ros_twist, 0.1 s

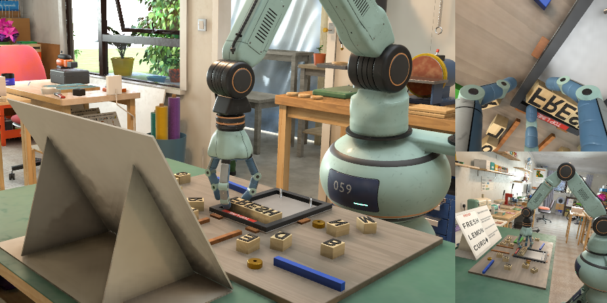R 440 -63 41, -3 0 -100, -1 100 0, 48, tips 0 -32 147, 28 17 146, -27 17 146. Base. Camera 1264 735 412, -69 -68 -23, -70 71 2

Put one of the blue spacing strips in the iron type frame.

twist: {linear: {x: 0.000, y: 0.000, z: 0.040}, angular: {x: 0.00, y: 0.00, z: 0.00}}
gripper: {position: 0.049}
thumb: {thumb_x: 0.000, thumb_y: 0.000, thumb_z: 0.000}
index: {index_x: 0.000, index_y: 0.000, index_z: 0.000}
middle: {middle_x: 0.000, middle_y: 0.000, middle_z: 0.000}
cmd_vel: {linear: {x: 0.000, y: 0.000}, angular: {z: 0.00}}
